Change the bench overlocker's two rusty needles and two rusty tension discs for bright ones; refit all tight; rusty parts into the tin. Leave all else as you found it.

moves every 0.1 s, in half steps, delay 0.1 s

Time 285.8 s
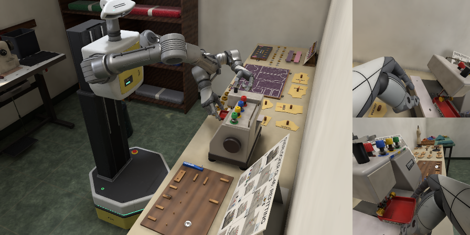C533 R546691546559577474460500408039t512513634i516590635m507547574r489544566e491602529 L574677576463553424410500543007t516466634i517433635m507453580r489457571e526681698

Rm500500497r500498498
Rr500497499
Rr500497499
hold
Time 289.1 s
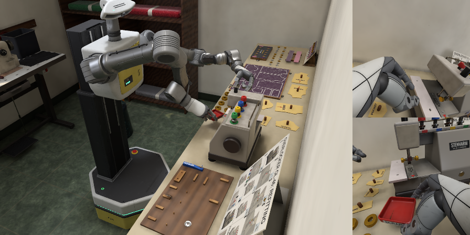C533 R535706563547577543567500426039t512513634i516590635m507547571r489540563e485596517 L574677576463553424410500543007t516466634i517433635m507453580r489457571e526681698

R509518504502464499500e488518458
R509522504499468498500e486538440
R507526502499472498500e481560424
R504528501502484499500e482568428
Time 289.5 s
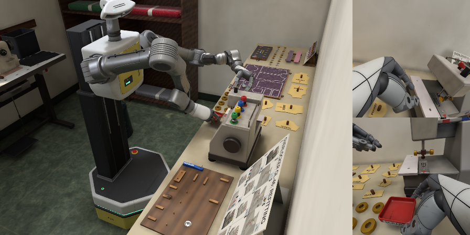C533 R537711565535577553583500445039t512513634i516590635m507547571r489540563e482604506 L574677576463553424410500543007t516466634i517433635m507453580r489457571e526681698

R502528499502494499500e483572436
R499528498e483576447 Le502496499
R498526499e483572453
R498516499e491546475
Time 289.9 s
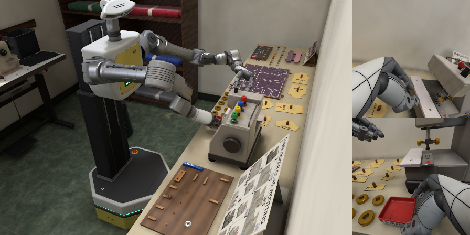C533 R537717565534577554585500447039t512513634i516590635m507547571r489540563e478618494 L574677576464553424410500543007t516466634i517433635m507453580r489457571e526680698

R498506499e495520489
Re499506498
hold
Rt502509499i501487499
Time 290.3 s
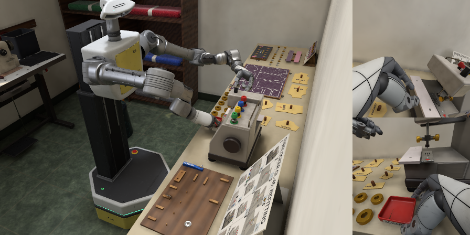C533 R537718565534577554585500447039t512513634i516590635m507547571r489540563e478620493 L574677576463553424410500543007t516466634i517433635m507453580r489457571e526680698

Rt500503500i500496500
Rt500499500i500501500
hold
Rt500499500i500501500
hold
Rt499496500i500502500
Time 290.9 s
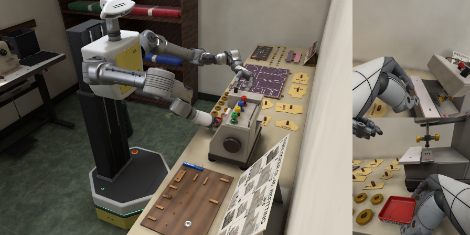C533 R537718565534577555585500447042t512512634i516593635m507547571r489540563e478620493 L574677576463553424410500543007t516466634i517433635m507453580r489457571e526680698

Rt498491500i500507500m500500503r500501503
Rt497485500i500511500m500500506r500501505
Rt497484499i500508500m500500507r500502506
Rt498485499i500503500m500500505
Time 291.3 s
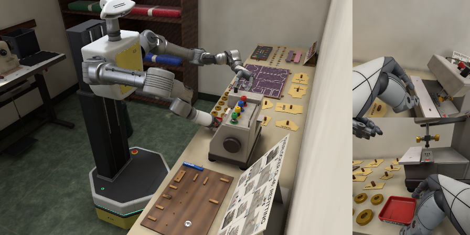C533 R537718565534577555585501447057t510501634i516602635m507547577r489541568e478620493 L574677576463553424410500543007t516466634i517433635m507453580r489457571e526680698

Rt499492499m500500503r500502503
Rt500502500
Rt501507501m500500501
hold
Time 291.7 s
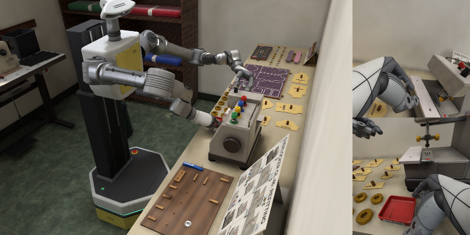C533 R537718565534577554585500447061t510497634i516602635m507547580r489543571e478621493 L574677576463553424410500543007t516466634i517433635m507453580r489457571e526680698

hold
R491484488t500501500
R484468478
R482462474
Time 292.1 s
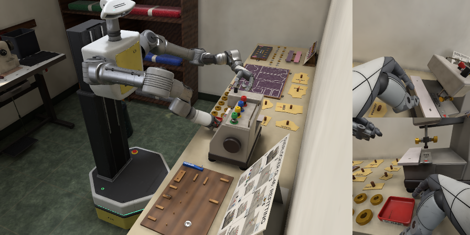C533 R536715562534577554585500447058t510500634i516602635m507547580r489543571e475618491 L574677576463553424410500543007t516466634i517433635m507453580r489457571e526680698

R483466476
R490480486
R495494495
hold
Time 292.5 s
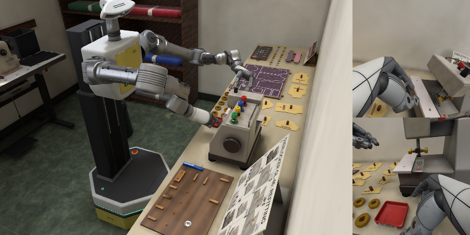C533 R534711559534577554585500447059t510500634i516602635m507547580r489543571e472614488 L574677576463553424410500543007t516466634i517433635m507453580r489457571e526680698

hold
R487494476499514498500t500501500i500498500 L501502481489508505500
R475490455499528498500t500504500i500495500e486502485 L504508462480516512500
R471488446499534498500t501507500i500492500e486502487 L506512453477518515500
R471488446499536498500t501510500i500490500e489502489 L506510455477518515500
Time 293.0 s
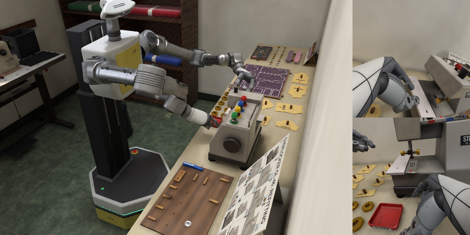C533 R531710553542576549577499436055t511502634i516599635m507547580r489543571e469614485 L575678570454544422414499550007t516466634i517433635m507453580r489457571e528683692

R471490446499538498500t502510500i500489500e488510485 L507510457477518515500
R471490446498538499500t501510500i500489500e491512488 L505510459478516512500
R471488446498538499500t501510500i500489500e491508490 L501504475486510508500
R473488447498538499500t501510500i500489500e494506491
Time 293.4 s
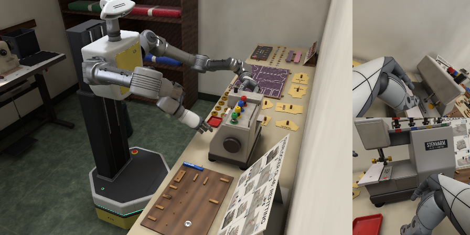C533 R525707540554576535556498417036t513514634i516586635m507547580r489543571e467615482 L576680561441525423421500561007t516466634i517433635m507453580r489457571e529687681

R471488448498538499500t501508500i500489500e494508491 L496496501
R471488448499538498500t501507500i500495500e494506493
R473490447499538498500t501507500i500494500e494508493
R475490445498538499500t500500499
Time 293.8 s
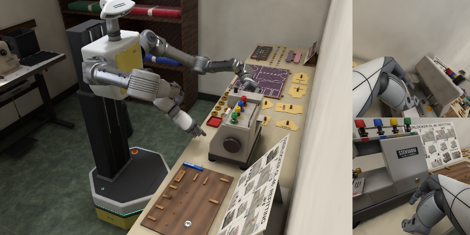C533 R520705528563576518531497405021t514524634i516575636m507547580r489543571e465616480 L576680561440524423421500561007t516466634i517433635m507453580r489457571e529687681

R473490445498538499500t500505499i501489498m500500499r500500499
R473488447499540498500t500501500i500499500m500500501r500500501
R475488447499540498500t501503501i500501500
R475490447498538499500t500500501i500503501r500500501
